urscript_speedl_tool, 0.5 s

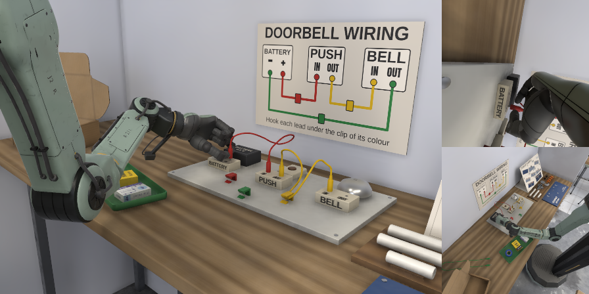R 31 323 1013, 83 49 -26, 33 -7 94, 9, tips 22 36 128, 24 76 130, 8 53 82, -13 49 73. Camera 377, 0 29 96, 100 0 0

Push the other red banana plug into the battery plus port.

speedl(in_tool([-0.008, -0.001, 0.006, -0.16, 0.10, 0.09]), a=5)
rq_move(237)
set_thumb([0.000, 0.000, 0.000])
set_index([0.000, 0.000, 0.000])
set_middle([0.000, -0.002, 0.012])
set_ring([0.000, -0.003, 0.009])
